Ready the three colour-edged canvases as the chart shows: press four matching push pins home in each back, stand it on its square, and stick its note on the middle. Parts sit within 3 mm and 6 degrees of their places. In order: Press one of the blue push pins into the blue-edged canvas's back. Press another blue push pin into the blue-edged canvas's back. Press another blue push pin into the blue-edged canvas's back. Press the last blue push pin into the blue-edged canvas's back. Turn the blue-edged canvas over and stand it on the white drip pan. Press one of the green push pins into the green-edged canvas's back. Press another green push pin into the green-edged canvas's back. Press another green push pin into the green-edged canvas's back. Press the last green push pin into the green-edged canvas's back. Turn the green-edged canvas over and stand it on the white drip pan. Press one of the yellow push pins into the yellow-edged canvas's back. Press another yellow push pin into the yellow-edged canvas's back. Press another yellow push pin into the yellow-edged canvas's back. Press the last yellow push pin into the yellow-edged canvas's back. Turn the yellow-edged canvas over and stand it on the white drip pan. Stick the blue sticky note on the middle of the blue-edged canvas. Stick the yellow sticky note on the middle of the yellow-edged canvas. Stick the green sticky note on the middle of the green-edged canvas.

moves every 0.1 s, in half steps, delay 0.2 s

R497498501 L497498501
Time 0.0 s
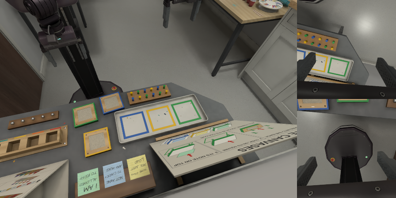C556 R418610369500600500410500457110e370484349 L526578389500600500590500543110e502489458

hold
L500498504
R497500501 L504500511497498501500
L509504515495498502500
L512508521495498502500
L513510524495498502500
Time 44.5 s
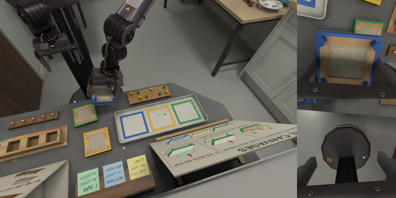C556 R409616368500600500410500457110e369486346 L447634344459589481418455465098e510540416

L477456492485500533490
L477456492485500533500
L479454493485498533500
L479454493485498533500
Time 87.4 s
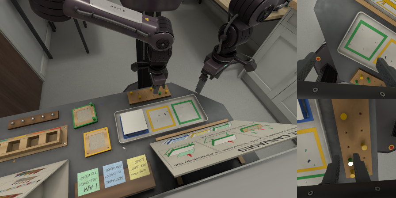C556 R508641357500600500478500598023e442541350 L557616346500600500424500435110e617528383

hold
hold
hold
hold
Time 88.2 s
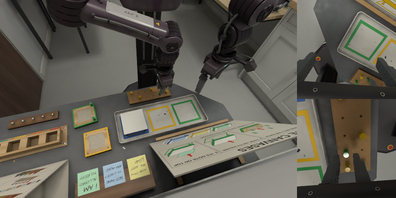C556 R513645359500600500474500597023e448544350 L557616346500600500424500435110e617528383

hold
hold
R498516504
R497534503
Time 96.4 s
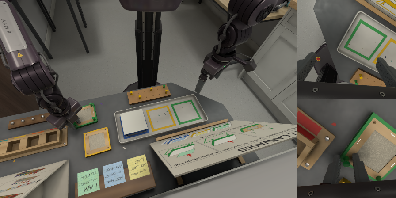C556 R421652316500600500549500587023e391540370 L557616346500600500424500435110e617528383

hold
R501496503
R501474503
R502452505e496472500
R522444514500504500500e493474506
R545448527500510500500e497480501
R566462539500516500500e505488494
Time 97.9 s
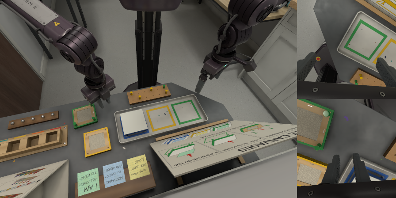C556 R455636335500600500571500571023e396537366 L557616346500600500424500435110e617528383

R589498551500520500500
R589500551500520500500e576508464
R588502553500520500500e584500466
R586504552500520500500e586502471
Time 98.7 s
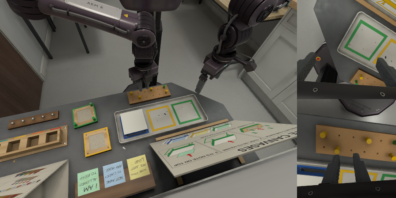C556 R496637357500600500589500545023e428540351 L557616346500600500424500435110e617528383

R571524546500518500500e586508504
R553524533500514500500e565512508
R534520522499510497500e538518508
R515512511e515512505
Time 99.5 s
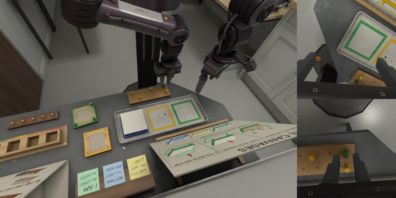C556 R519645370500600500596500527023e455545351 L557616346500600500424500435110e616528383

R497516501
R495532502
R497534503
R499526502
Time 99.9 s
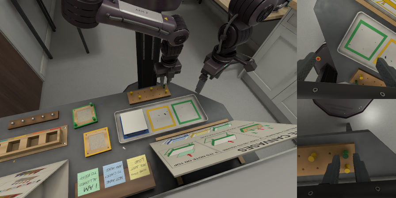C556 R519646370500600500596500527023e455546351 L557616346500600500424500435110e617528383

R499514502
hold
hold
R497498501500500500477
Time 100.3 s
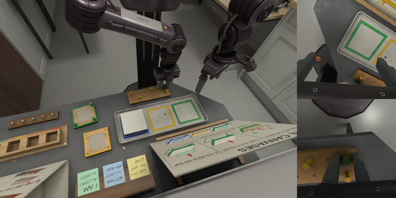C556 R519652370500600500596500527023e456549352 L557616346500600500424500435110e617528383

hold
hold
hold
hold
hold
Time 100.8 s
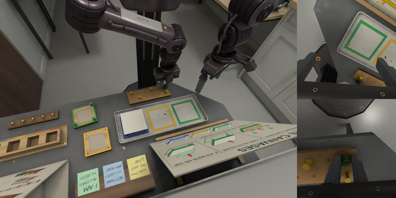C556 R519652370500600500596500527012e456549352 L557616346500600500424500435110e617528383

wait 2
R499496502
R499480502
R497466501
R497464503
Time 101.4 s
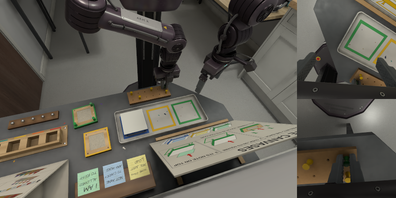C556 R519652370500600500596500527010e456549352 L557616346500600500424500435110e617528383

R497468501
R499480502
hold
hold
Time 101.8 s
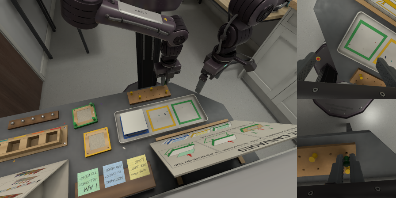C556 R519645370500600500596500527010e454545351 L557616346500600500424500435110e617528383

hold
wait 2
R495500502
hold
hold
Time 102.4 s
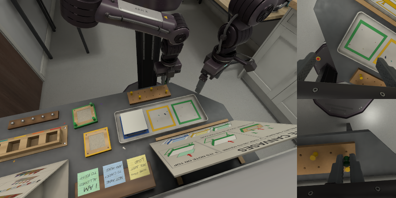C556 R519644370500600500596500527010e454545351 L557616346500600500424500435110e617528383

hold
R477486494
R451472487
R429470478
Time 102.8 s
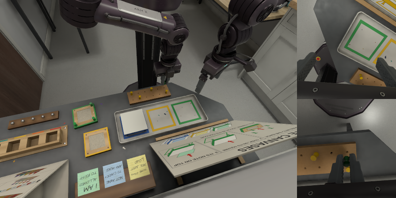C556 R518644370500600500596500527010e454545351 L557616346500600500424500435110e617528383

R412474471
R405480468
R402484469
R402490469
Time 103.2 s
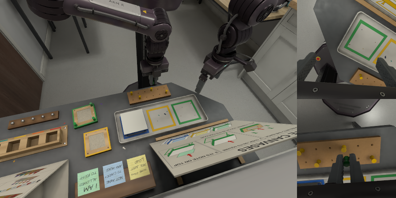C556 R501638364500600500596500527010e438540350 L557616346500600500424500435110e616528383

R403492467
R402494469e409474531
R402498469
R403500467
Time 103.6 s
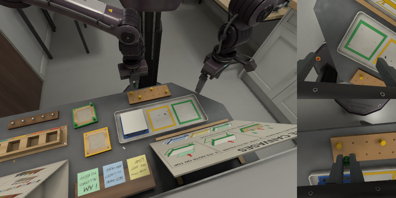C556 R480636357500600500596500527010e416535354 L557616346500600500424500435110e617528383

R402502469
R403502467
R403504467
R403506467
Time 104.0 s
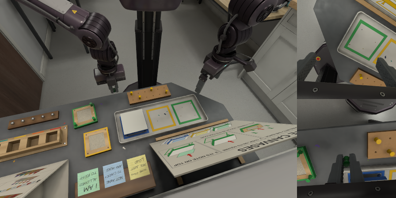C556 R458636350500600500596500527010e397531364 L557616346500600500424500435110e617528383

R402510469
R405514468
R407516468
R410522470
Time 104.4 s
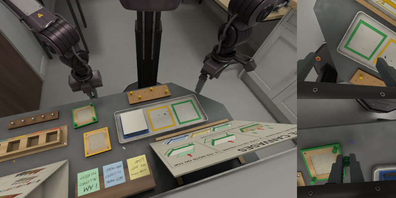C556 R436638342500600500596500527010e384531377 L557616346500600500424500435110e617528383

R419526474
R440526482
R462522487
R483512494
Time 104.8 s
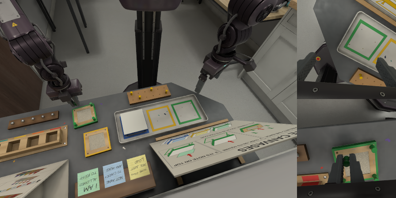C556 R417643336500600501596500527010e379532384 L557616346500600500424500435110e617528383

R496502500
hold
hold
hold
hold
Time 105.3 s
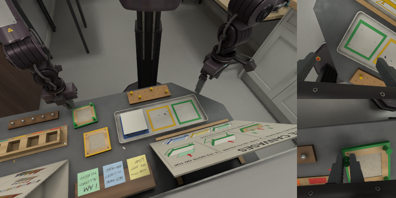C556 R414646335500600500596500527010e379533385 L557616346500600500424500435110e617528383

R504498502
R505498502
R504498502
hold
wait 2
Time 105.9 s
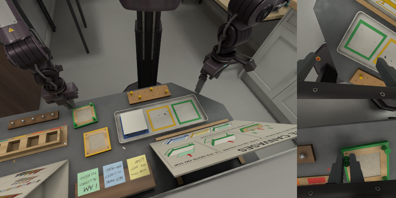C556 R414646334500600500596500527010e379533384 L557616346500600500424500435110e617528383

R501512503
R501524503e505518494
R500522500e504524495
R499516502e504518495
R499514502
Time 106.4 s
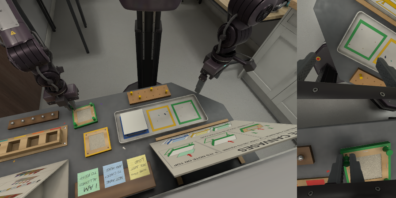C556 R414649335500600500596500527010e379535384 L557616346500600500424500435110e617528383

R501514503
R501518503
R500520504
hold
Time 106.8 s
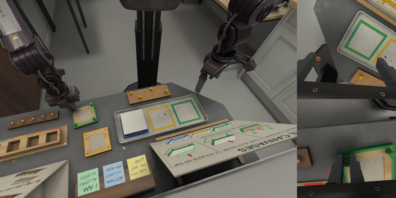C556 R414651334500600500596500527010e380537383 L557616346500600500424500435110e617528383

hold
R500506504
R500500504
R500498504
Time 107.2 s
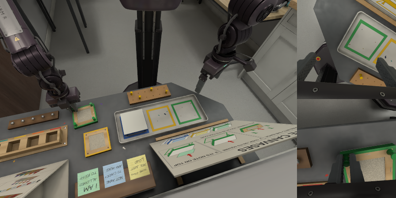C556 R414652334500600500596500527010e380538383 L557616346500600500424500435110e616528383

hold
hold
hold
hold
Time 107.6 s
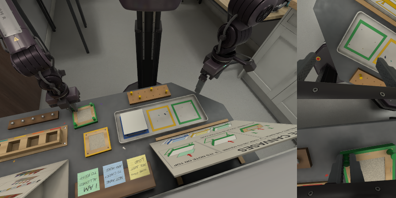C556 R414652334500600500596500527010e380538383 L557616346500600500424500435110e617528383

hold
hold
hold
R499498502500500500513
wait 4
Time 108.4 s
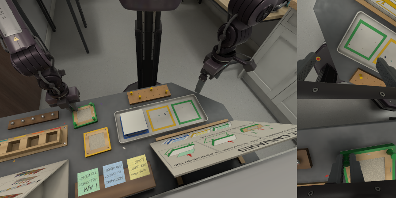C556 R414652335500600500596500527010e380538384 L557616346500600500424500435110e617528383

hold
hold
hold
R501488503
R501464503
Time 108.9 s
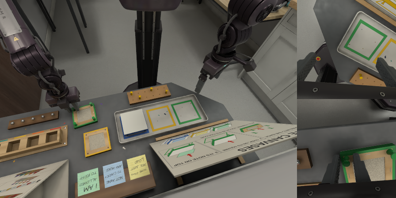C556 R414652335500600500596500527023e380538384 L557616346500600500424500435110e617528383

R507444499500498500540
R519436493500496500540
R535460485500492500540
R552506478500490500540
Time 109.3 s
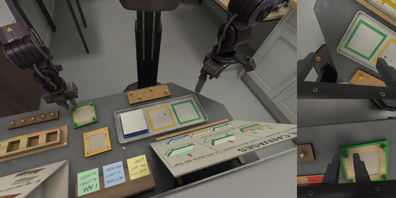C556 R415643334500600500596500528023e378535386 L557616346500600500424500435110e617528383

R555532477500490500540
R541532483500494500540
R521520492500496500540
R507508499498498499527
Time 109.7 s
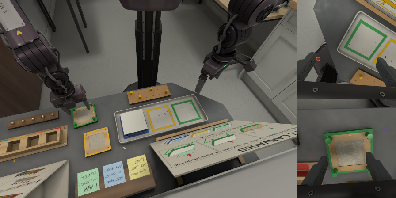C556 R425645329500600500594500535076e383536378 L557616346500600500424500435110e617528383

R501500503
hold
hold
R498518504
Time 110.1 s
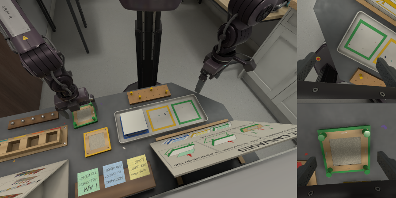C556 R427646328501600500593500536110e385537376 L557616346500600500424500435110e617528383

R497538507
R497540507
R498532504e516510483
R501518503e513504486
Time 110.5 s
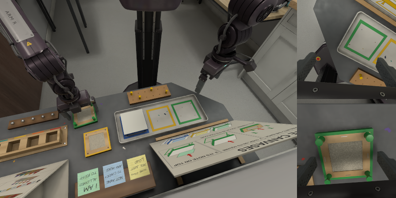C556 R427652329500600500593500536110e386539375 L557616346500600500424500435110e617528383

R502502501499500502500e508504493
hold
R499498502500500500480
R499500502
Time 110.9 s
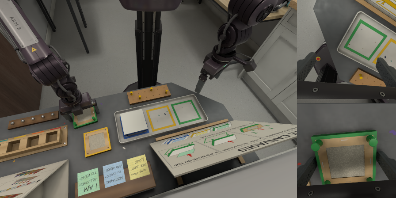C556 R427655329500600500593500536110e388541374 L557616346500600500424500435110e617528383

hold
hold
hold
hold
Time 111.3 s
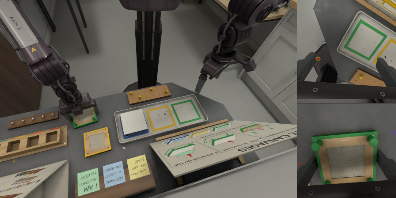C556 R427655329500600500593500536100e388541374 L557616346500600500424500435110e617528383

L499498502499498502500
L492496499499494508500e504490506
R501494503 L484494497500490515500e508486512
R503472503501500498500 L475490493500488524500e514496522
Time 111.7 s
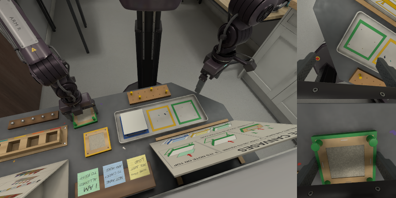C556 R427655329500600500593500536098e388541374 L556616346499600500425499434110e617528383

R508450501500502496500 L470488493502484529500
R525442503501504483500 L468486492503482532500
R542446504502506472500 L468486492503484532500
R551452504502508466500 L467486490503484532500
